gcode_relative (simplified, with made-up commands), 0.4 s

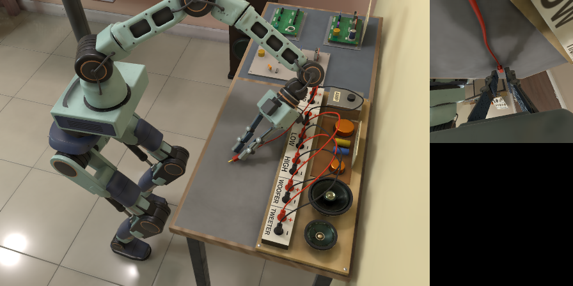R 489 -113 881, -54 -54 -64, 71 -71 -1, 21. Base. Camera 630 -831 1801, -19 61 -77, 97 24 -5

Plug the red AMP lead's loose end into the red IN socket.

G91 G1 X-2.2 Y-1.9 Z-8.6 A-0.2 B0.1 C0.0 S20.6
